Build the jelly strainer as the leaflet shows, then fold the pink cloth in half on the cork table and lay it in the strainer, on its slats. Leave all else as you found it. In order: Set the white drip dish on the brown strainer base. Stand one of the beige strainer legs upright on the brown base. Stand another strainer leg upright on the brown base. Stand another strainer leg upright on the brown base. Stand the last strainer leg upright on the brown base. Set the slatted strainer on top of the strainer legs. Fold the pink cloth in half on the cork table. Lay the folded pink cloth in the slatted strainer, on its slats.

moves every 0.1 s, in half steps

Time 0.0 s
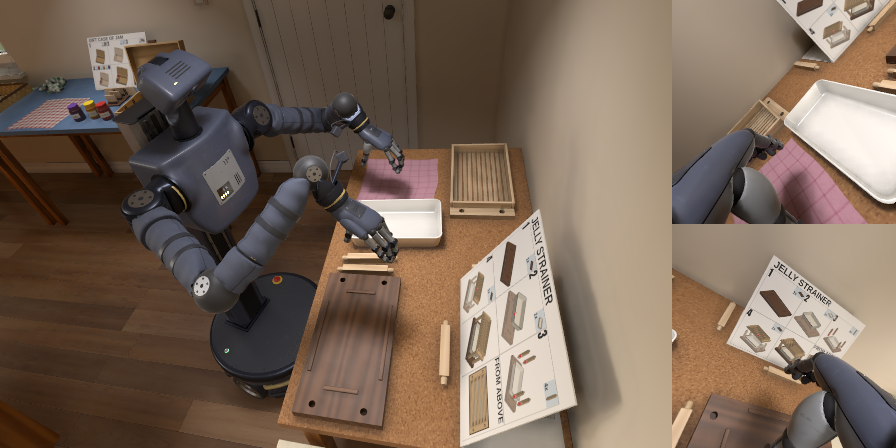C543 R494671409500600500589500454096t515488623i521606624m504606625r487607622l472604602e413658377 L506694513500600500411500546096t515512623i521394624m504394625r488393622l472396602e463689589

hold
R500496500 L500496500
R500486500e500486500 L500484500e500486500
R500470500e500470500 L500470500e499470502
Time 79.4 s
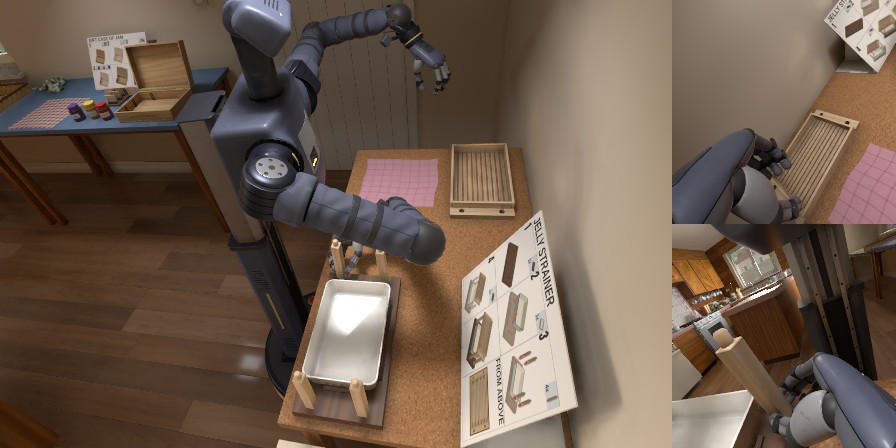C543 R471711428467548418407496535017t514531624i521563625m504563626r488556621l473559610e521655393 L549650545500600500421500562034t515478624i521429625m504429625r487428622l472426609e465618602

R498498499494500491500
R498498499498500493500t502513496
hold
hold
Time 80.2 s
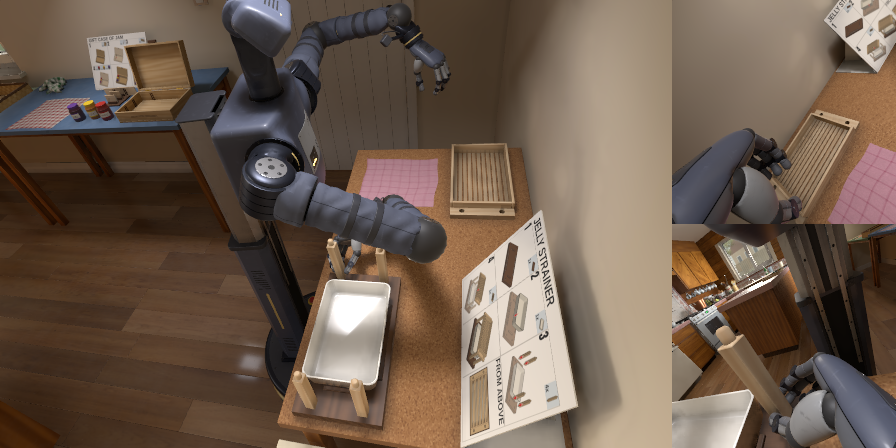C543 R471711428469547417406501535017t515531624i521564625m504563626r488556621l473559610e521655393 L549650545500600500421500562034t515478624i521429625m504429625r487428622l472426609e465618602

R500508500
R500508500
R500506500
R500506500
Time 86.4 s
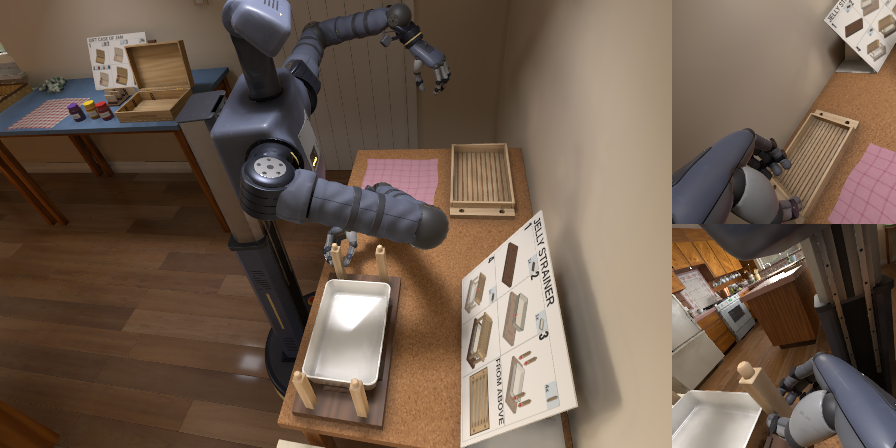C543 R471705428484547413402502519020t517529625i521563626m503563625r487558622l472559610e524652400 L549651545500600500421500562034t515478624i521429625m504429625r487428622l472426609e465618602

Rt500497500i500503500m500503500r500504500l500504500
R498500499t500496500i500504500m500504500r500505500l500505500
Rt499494499i500508499m500506500r500509500l500512500
Ri500506499r500510500l500512500
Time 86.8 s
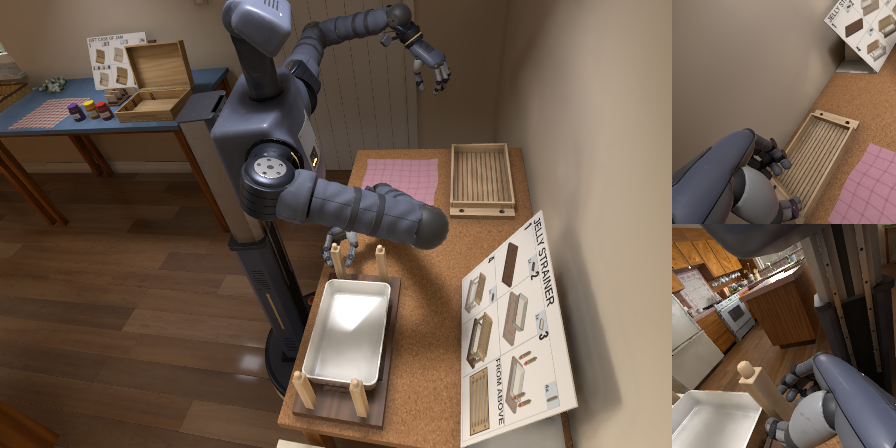C543 R470705428484547413402502519031t516524624i521570625m504569625r487566622l472568610e524652399 L549650545500600500421500562034t515478624i521429625m504429625r487428622l472426609e465618602

Rt499498500
hold
hold
Rt499500500m500501500
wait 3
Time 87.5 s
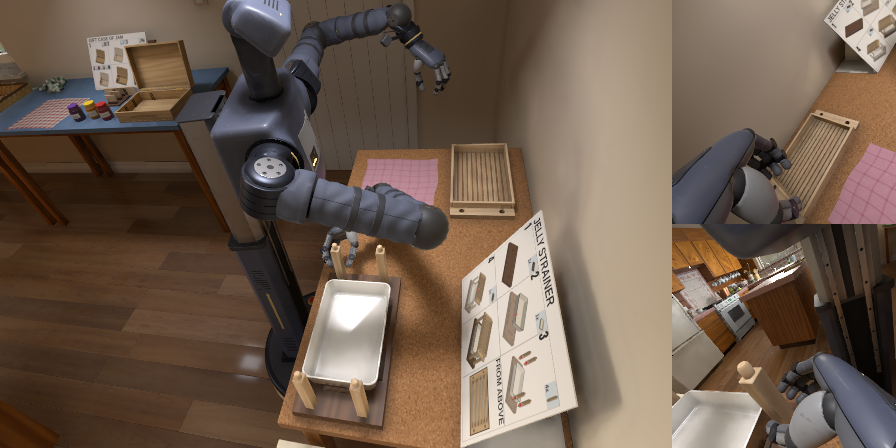C543 R470705428484547413402502519034t515522624i521572625m504571625r487572622l472574610e524652399 L549650545500600500421500562034t515478624i521429625m504429625r487428622l472426609e465618602

R501490508t500504500i500496500m500496500r500496500l500496500 L509508502501506498500t500498500i500501500r500504500l500504500
R505478521 L518520506504512498500t501493499i500503499m500501500
R516466536500502497500e512476524 L533538509506522495500t500496500i500503500m500503500l500502500
R528458546503506492500t500505499m501500500 L547554514509532494500t500496499m500501500l500501500
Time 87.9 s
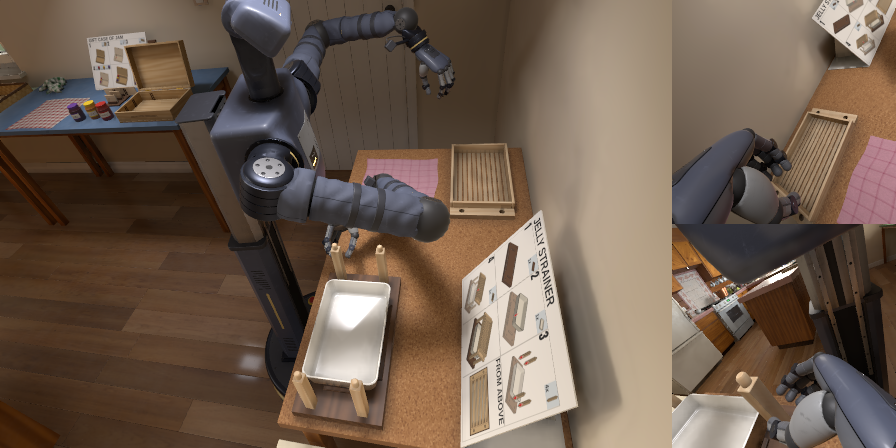C543 R473699434484548414402503520027t515526624i521568625m504568625r487568622l472570610e525649403 L554656547503600504430499571027t515473624i521432625m504431625r488432622l472429609e468617601

R550464550506514485500t500501500m500500501 L557566517510538493500t500490497i499506499m500503499
R569476548509520477500t500505499i500498500m500499500 L561572518513542489500t500499500i500501500m499500500
R584490542513526472500t501509498i500495499m500497499 L563572516513544489500t500495499i500503499m500502500
R592498538515530466500t500498500i500500501m500499500e510454480 L564572517514544491500t500505502i500499501m500499501
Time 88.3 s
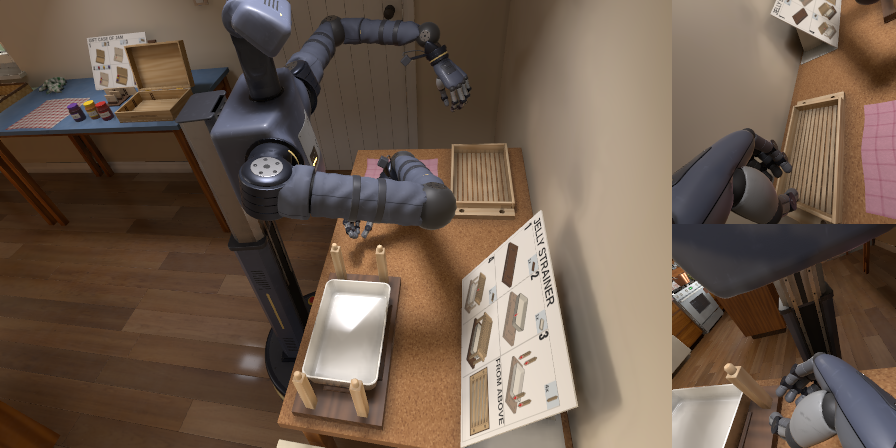C543 R488695445480558421409518537017t516533623i521565625m504566625r487568622l472570610e528641403 L568672551511599511455495589019t515468623i521435625m504432625r488432622l472430609e480615598

R596502536516530465500e509454482 L563572519514544491500t500505501i500498500m500501500
R594504537516530465500i500502501m500501501e506462482 L563572519514544488500m500501500
R594504537516532465500e503472485 L562572521514544488500i500499500m500501500
R594504537516530465500e502474487 L562572521513544489500
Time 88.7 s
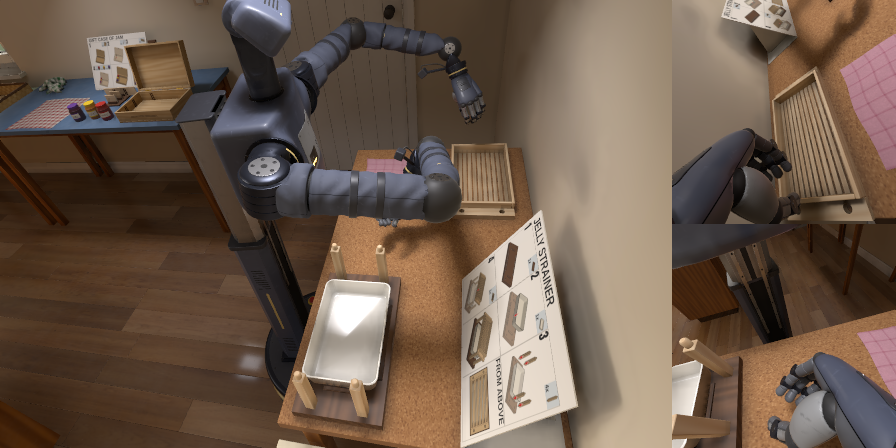C543 R509697454480573434428534560026t515527624i521567626m504567626r487568622l472570610e529632399 L582688556522596515486488598026t515473624i521433625m504433625r488432622l472430609e496617591

R594504537516530465500e503474492 L559572518513544489500
R594504537516530465500 L555572516512540491500
R593504539516530465500 L542564514510530493500e554534453
R592504538516530465500 L527554510506520495500e534524463
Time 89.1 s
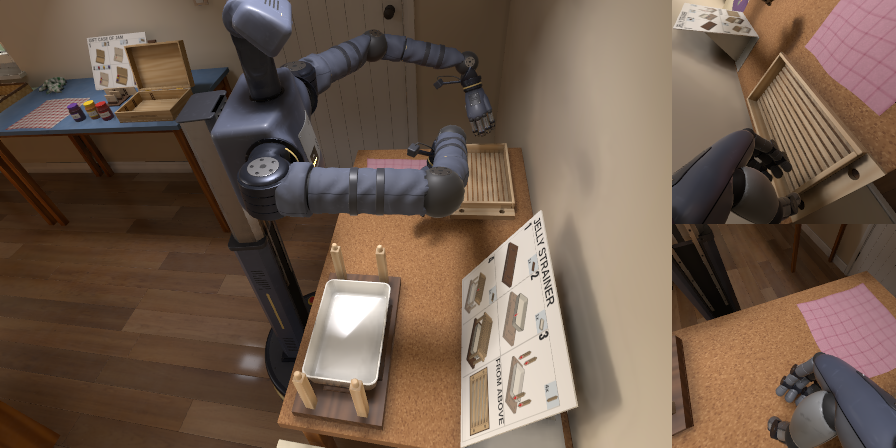C543 R530698463487584448454541579026t515527624i521567626m504567626r487568622l472570610e530628398 L593703560531594515512480597026t515473624i521433625m504433625r488432622l472430609e510625581

R590504536517530463500 L512538507504510495500
R592506538517530463500 L503524502
R590506539514530463500 L500510500
R590506539514530463500e502492514
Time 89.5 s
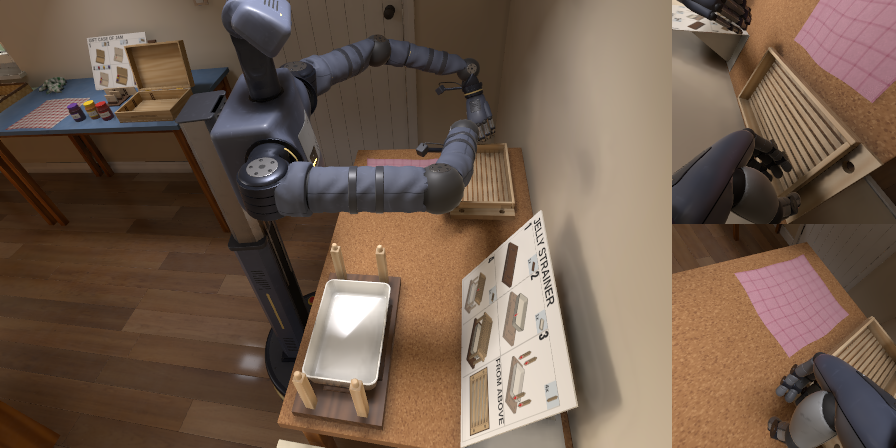C543 R550699472500592460485540591026t515526624i521567626m504567626r487568622l472570610e530626398 L594708560533593515514479597026t515473624i521433625m504433625r487432622l472430609e513628578

R590506539517530463500e502488514
R589508538517530463500 L500498500
R584510537516530465500
R578516535514526468500
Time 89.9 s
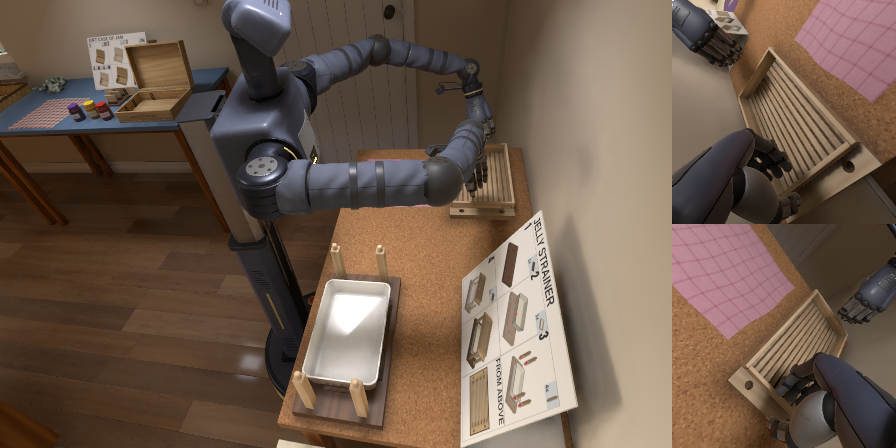C543 R571701481516594470515528595026t515526624i521567626m504567626r487568622l472570610e530625403 L594707560533593515514479597026t515473624i521433625m504433625r487432622l472430609e513628578

R560524529511520476500
R539530521509514482500 L500500500
R520528510
R503524502501502496500
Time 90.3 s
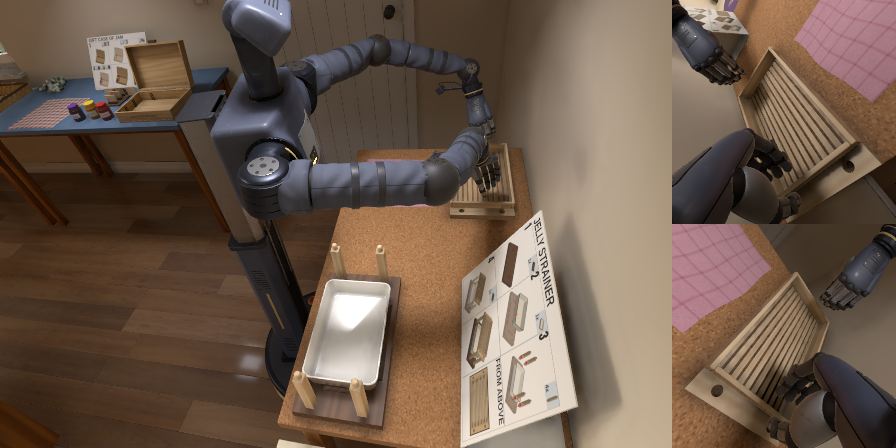C543 R579706485523593472526521594026t515526624i521567626m504567626r487568622l472570610e530630408 L595708560533593515514479597026t515473624i521433625m504433625r488432622l472430609e513628578

hold
R497504500
hold
hold
R498516499 L500514500
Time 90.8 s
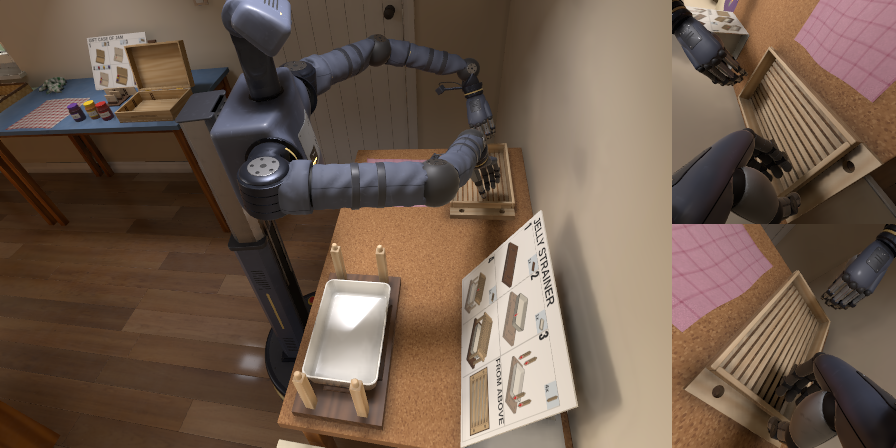C543 R579708485524593472527521594026t515526624i521567626m504567626r487568622l472570610e530630408 L595708560533593515514479597026t515473624i521433625m504433625r487432622l472430609e513628578

R498530499 L498528499
R498542499 L498542499
R500546500 L498548499
R497542500 L500540500
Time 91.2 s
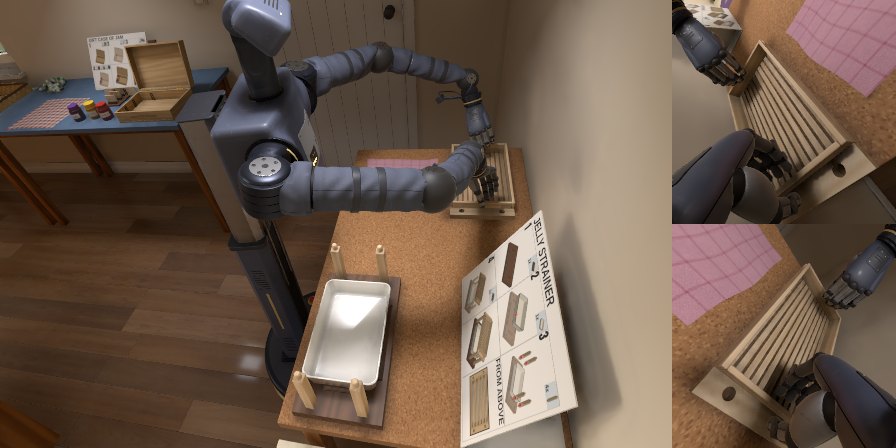C543 R578717485524593472527521594026t515526624i521567626m504567626r487568622l472570610e529636409 L594717560533593515514479597026t515473624i521433625m504433625r488432622l472430609e514633576

R500528500e493530502 L500526500
R500514500 L498512499
hold
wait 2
Rt500503501i500494500m500495500r500495500l500495500 Lt500497500i500503500m500504500r500504500l500504500
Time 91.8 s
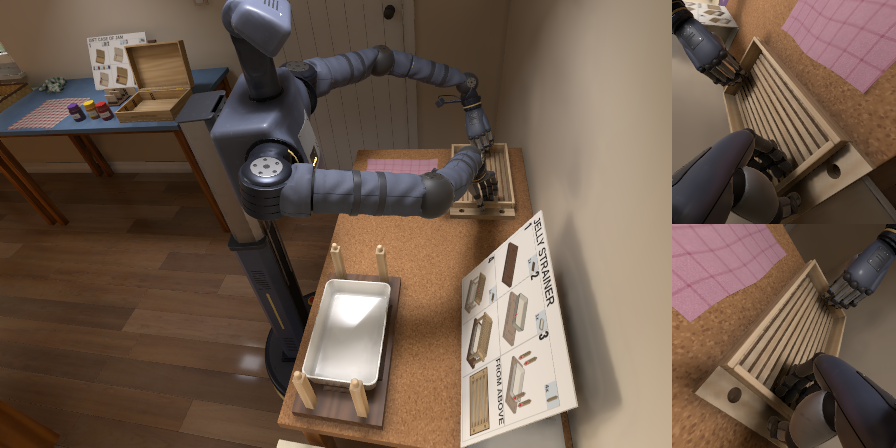C543 R578720485524593472527521594026t515526624i521567626m504567626r487568622l472570610e528640410 L594719560533593515514479597026t515473624i521433625m504433625r487432622l472430609e515635574

Rt500504501m500494500r500494500 L500500500t500496500i500504500r500505500l500505500
Rt500505500i500493499m500494499r500494500l501494500 Lt500496500i500504500m500505500r500505500l500506500
Rt500506500i500493500m500494500r500494500l501494500 Lt500496500i500504500m500505500r500505500l500506500
Rt500506500i500494500m500495500r500494500l500494500 Lt500497500i500504500m500505500r500505500l500506500
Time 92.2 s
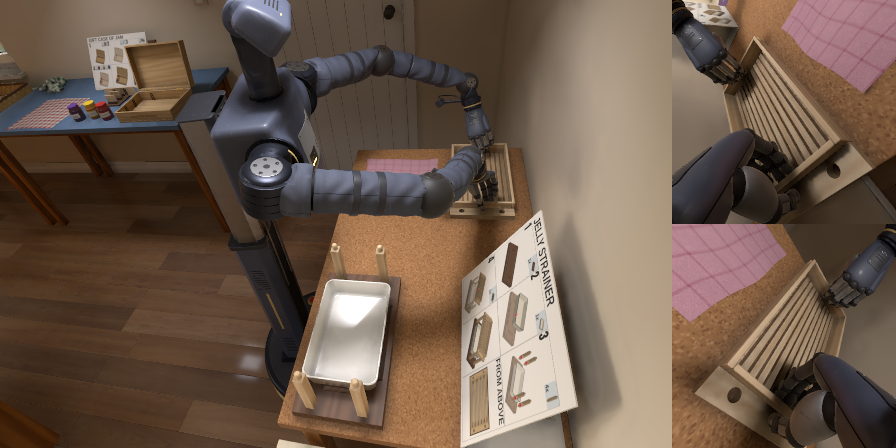C543 R578720485524593472527521594013t515532625i521559626m504560625r487560622l473563610e528640410 L594719560533593515514479597016t515469624i521438625m504438625r487438622l472437610e515636574

Rt500505500i500495500m500495500r500494500l500494499 Lt500497500i500504500m500505500r500505500l500506500
Rt500506499i500499499m500494499r500494500l500494499 Lt500496500i500505500m500505500r500505500l500506500
Rm500500499r500494499l500494500 Li500505500m500501500r500505500l500506500
Rt500508498i500494498m500498499r501497499l500495500 Lt500496500i500505500m500499500r500501500l500505500
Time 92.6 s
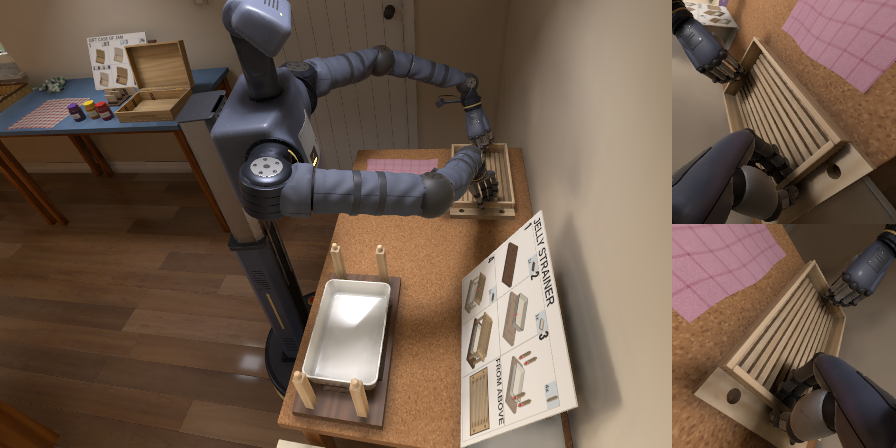C543 R578720485524593472527521594006t515536625i521557626m504557626r487555623l472555609e528640410 L594719560533593515514479597007t515465624i521443626m504443626r487444622l472444610e515636574

Rt501515495i499489497m500496498r501496498 Lt500496500i500500499
Rt502520492i499487496m500494498r501495498 Lt500496499i500503499m500503499r500502499
Rm501494497 Lt501490496i499507497m500505498
Rt502520492i499488495l500498500 Lt501483493i499512496m500507497r501504498
Rr501495498 Lt502483493r501505498
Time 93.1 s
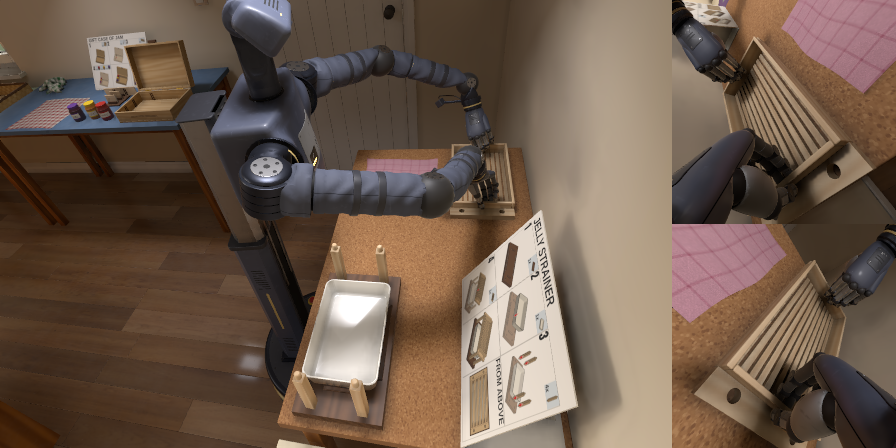C543 R578720485524593473526521594004t515537624i521555626m504556625r487555622l472551609e528640410 L594720560533593515514479597004t515462624i521444625m503443625r487444622l472447610e515636574

Rl500499500 Li500512496m501506498
Lr500503499
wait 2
R500494497 L499494502
R500484497 L499484502
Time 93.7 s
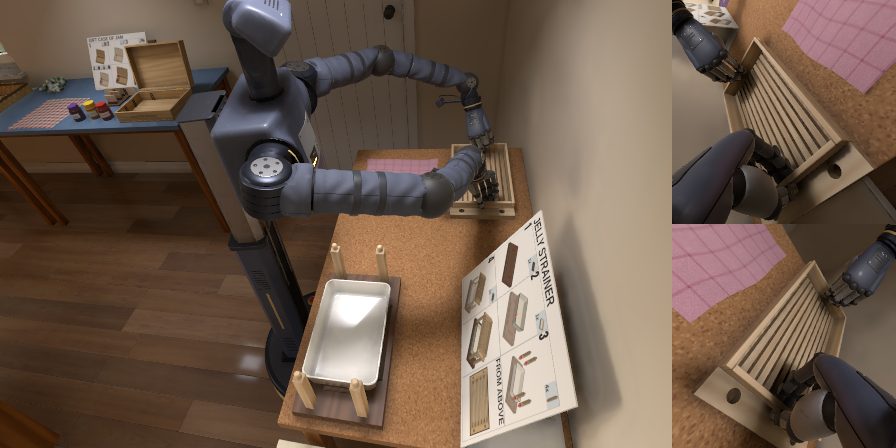C543 R578719485524593473526521594004t515537624i521555626m505556625r487555622l472551609e528640410 L594719560533593515514480597004t516463624i522444626m504443625r487444622l472447610e515635574

R500466497 L500464503
R500448497 L499446502
R500434497 L499434502e491460518
R500430497 L499430502e490460517
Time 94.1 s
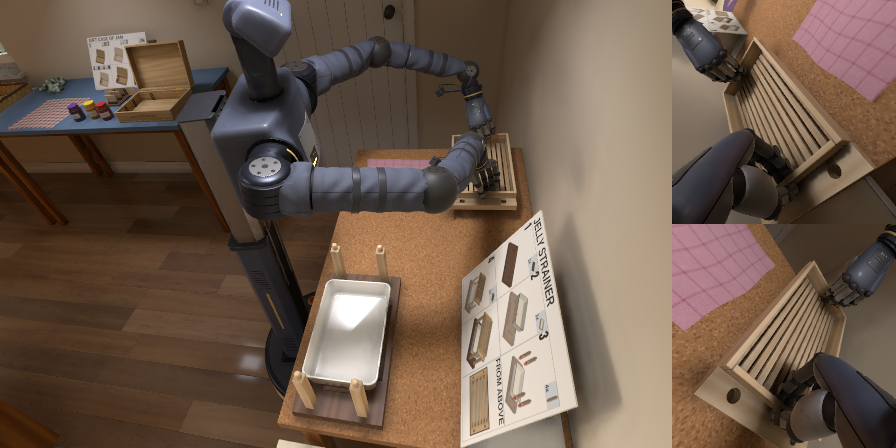C543 R578708485524593473526521594004t515537624i521555626m505556625r487555622l472551609e529634407 L594708560533593515514479597004t516463624i522444626m504443625r487444622l472447610e513630578

R500444497 L499442502e493466512
R500464497 L499462502e497480508
R501482498 L500482503
hold
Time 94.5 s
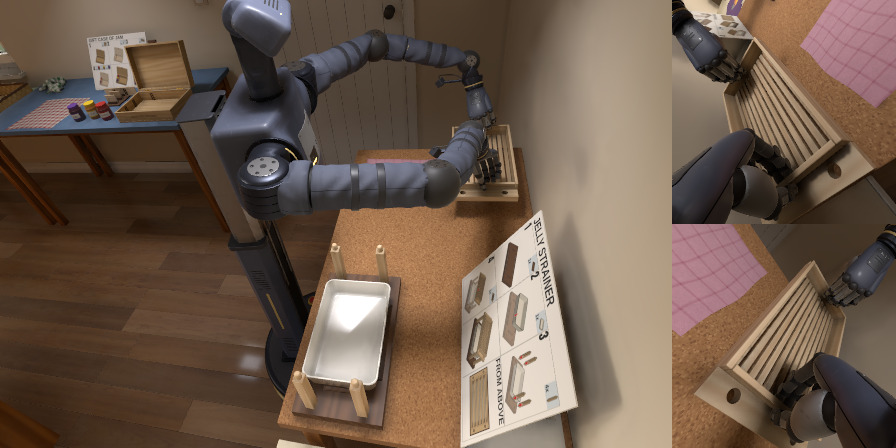C543 R578701485524593473526521594004t515537624i521555626m505556625r487555622l472551609e530629406 L594701560533593515514480597004t516463624i522444626m504443625r487444622l472447610e511625580

hold
hold
B499500499
B492500493
B480500482
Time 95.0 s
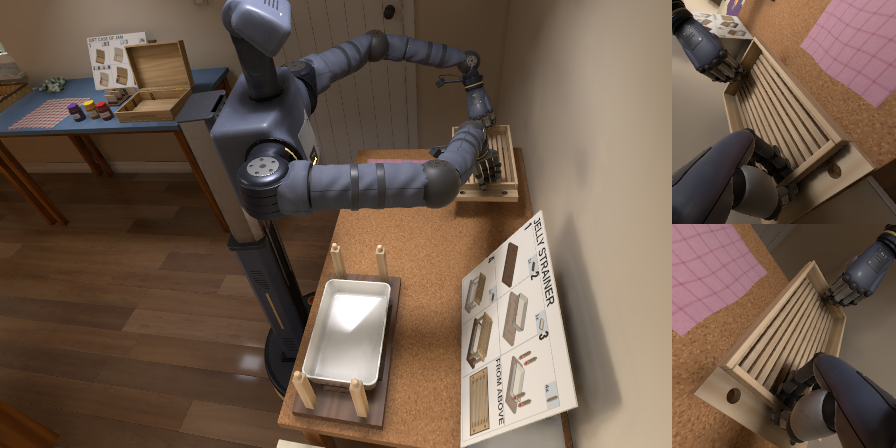C543 R578701485524593472527521594004t515537624i521555626m505556625r487555622l472551609e528629405 L594701559533593515515480597004t516463624i522444626m504443625r487444622l472447610e511625579

B466501469
R489492494 L491490496 B454502458
R489492492501502498500i500488496m500495499r501494497 B446503452
L492490497 B442503449
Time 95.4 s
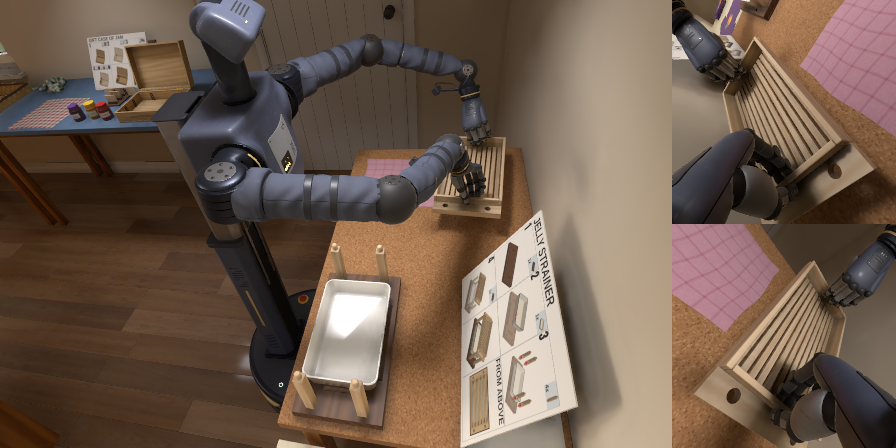C543 R560701470520593470538521590004t515537624i521555626m505556625r487555622l472551609e503629397 L585701542534593511526480594004t516463624i522444626m504444625r487444622l472447610e505625572

B441503450
B445502454
B453502461
B464501469
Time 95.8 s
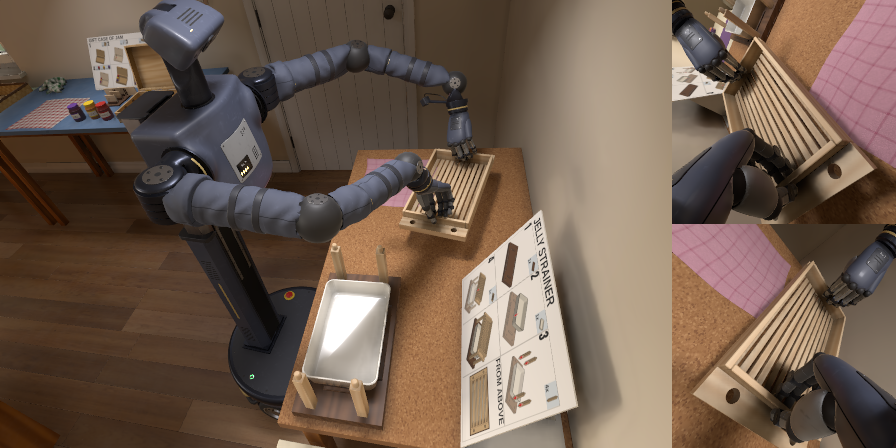C543 R536701455516593468550520584004t516537624i522555626m505556626r488554622l472551609e469630391 L571701523536593506539479590004t516463624i522444626m504444625r487444622l472447610e496625564

L504500501 B477501480
L506502502
R507504500 L506504505
R506504502499500502500
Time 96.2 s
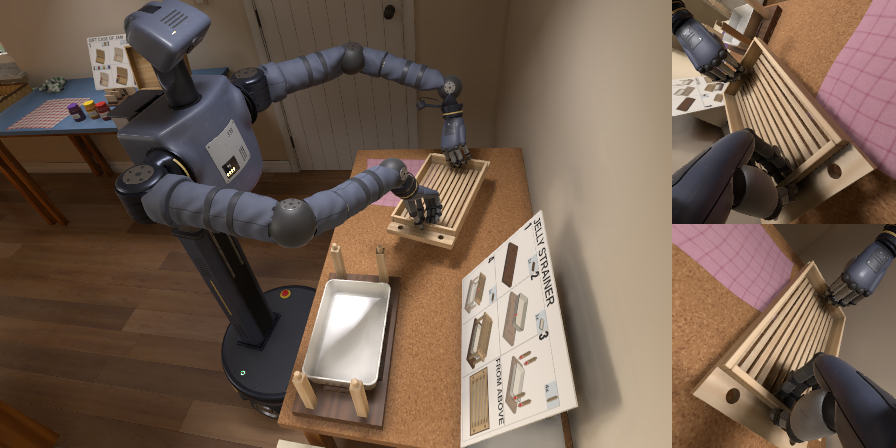C543 R530701452515593467553520582004t516537624i522555626m505556626r488554622l472551609e460629390 L567701518536593505542479588004t516463624i522444626m504444625r487444622l472447610e494625562

R500500500
hold
hold
hold
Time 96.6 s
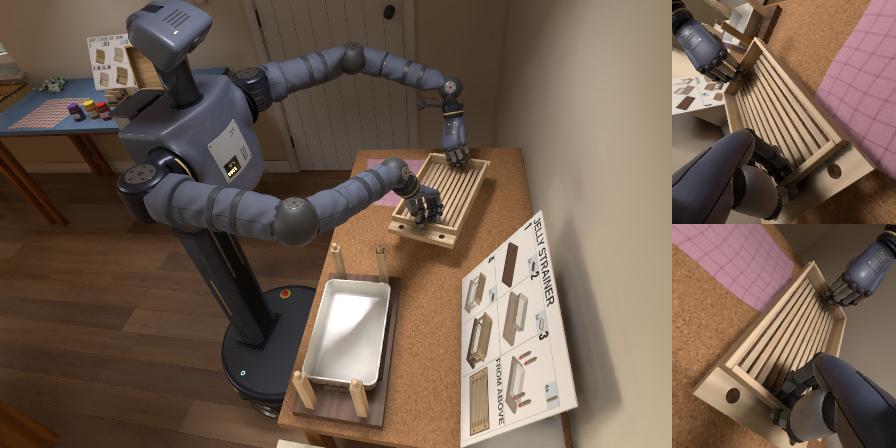C543 R530701452515593467553521582004t516537624i522555626m505556626r488554622l472551609e461630390 L567701519536593505542479589004t516463624i522444626m504444625r487444622l472447610e494625562

hold
hold
hold
R495486494500500500500 L492484494
